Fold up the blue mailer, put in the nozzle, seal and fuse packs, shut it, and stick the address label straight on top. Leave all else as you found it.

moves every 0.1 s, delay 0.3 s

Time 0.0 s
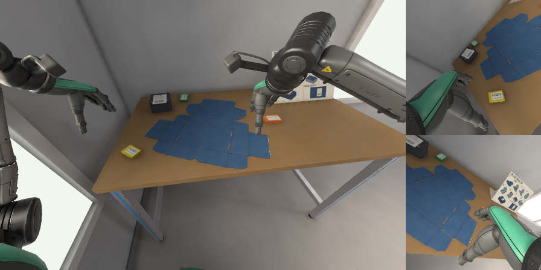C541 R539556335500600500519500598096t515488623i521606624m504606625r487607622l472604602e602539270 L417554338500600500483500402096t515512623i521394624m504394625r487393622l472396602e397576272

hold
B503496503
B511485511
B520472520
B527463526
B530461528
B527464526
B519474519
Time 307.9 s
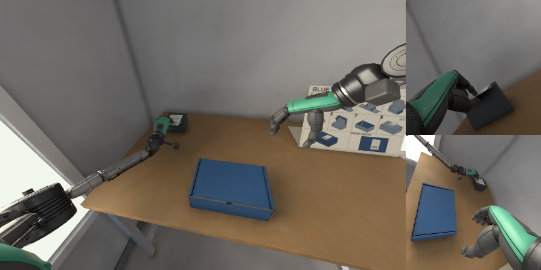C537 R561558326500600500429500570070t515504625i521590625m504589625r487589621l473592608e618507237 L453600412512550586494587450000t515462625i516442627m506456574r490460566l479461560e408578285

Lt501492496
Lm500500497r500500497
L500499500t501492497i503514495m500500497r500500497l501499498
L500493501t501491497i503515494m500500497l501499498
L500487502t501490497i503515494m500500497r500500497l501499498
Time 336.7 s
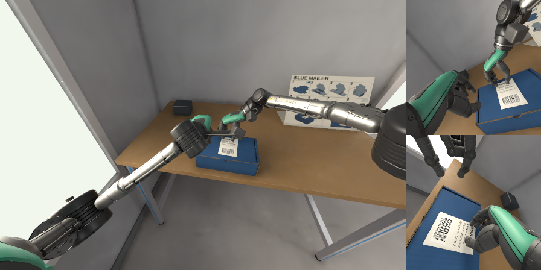C538 R529593371500600500411500546031t516526624i521569625m504575628r487570621l472572609e578531286 L500574349515590542500542409012t515472625i515434625m506456574r490460566l479461560e426587286

R498510486 L463486505
R499511495 L475488505
R500509499 L487494503
hold
R501506500m500500501 L500501501
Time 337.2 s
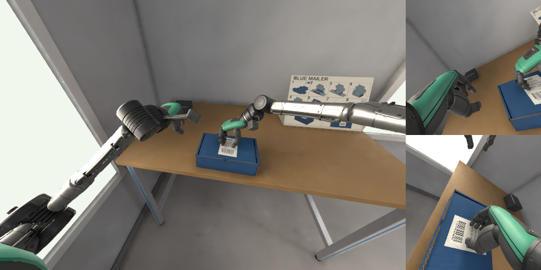C537 R527596362500600500411500546030t515525624i521569625m504570625r487570621l472572609e587527282 L478565352515590542499542409012t515472625i515434625m506456574r490460566l479461560e408582281

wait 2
Rt501500500
Ri500501500
L500500500
hold
Rm501501501
Ri500501500
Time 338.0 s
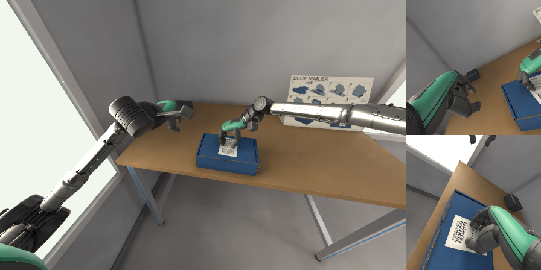C537 R527596362500600501411500546030t515524624i521569625m504569625r487570621l472572609e587527282 L476564352514590542500542409012t515472625i515434625m506456574r490460566l479461560e406581280

hold
Rt500501500i500501501m500502502
R501507499
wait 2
R501508499
hold
Rt499500500
Rm499503501
Rt499499500
hold
Ri500501500
Rm500503502
hold
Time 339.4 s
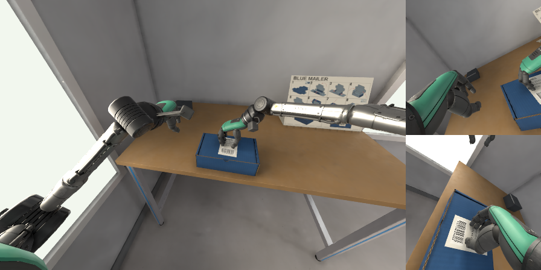C537 R527596362499600501411499546029t515525624i521569626m504569625r487570621l472572609e587527282 L476563352514590542500542409012t515472625i515434625m506456574r490460566l479461560e405581280

hold
R497499488i501501500
R495494477
R494500476
R496508483i500499500m500499499
R497510491m500498498
hold
Rt501500500
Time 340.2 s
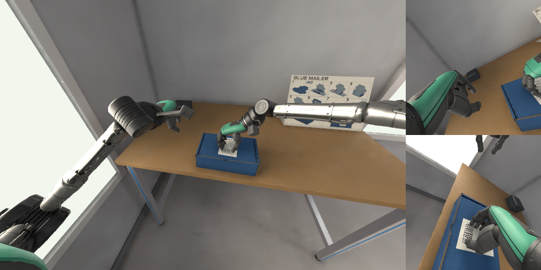C537 R525595355500600500411500546032t515524624i522570626m504571627r487570621l472572609e590523279 L475563352514590542500542409012t515472625i515434625m506456574r490460566l479461560e405581280

R501506499t501501500
hold
hold
R501507499m501500501
Rt502501500
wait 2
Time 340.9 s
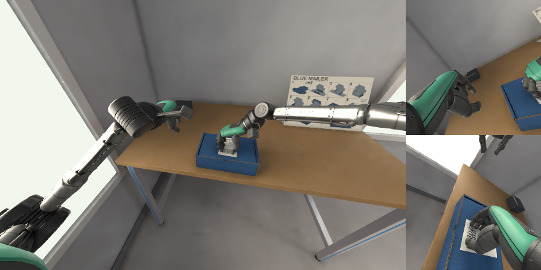C537 R525596354499600501411499546030t514524624i521569625m504569625r487570621l472572609e591523279 L476563352514590542500542409012t515472625i515434625m506456574r490460566l479461560e405581280

Ri499500500m500500501
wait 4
Rt502502501
Rm500501501
hold
hold
R501486499i501500500
R502466499t502500500
R509453498t500499499
R518459492t499499499
R531468485500500500500m500499499
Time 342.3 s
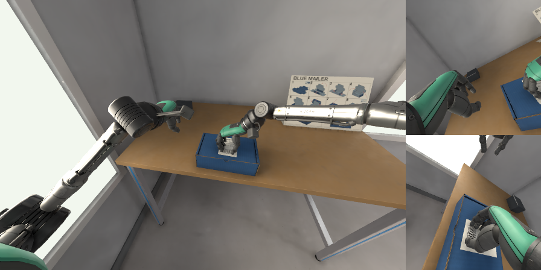C537 R525595353500600500411500546029t516526625i521569625m504570626r487570621l472572609e591522279 L475564352514590542500542409012t515472625i515434625m506456574r490460566l479461560e405581280

R541477481t499499500
R546481479
R547482479
R546481479
R546482479
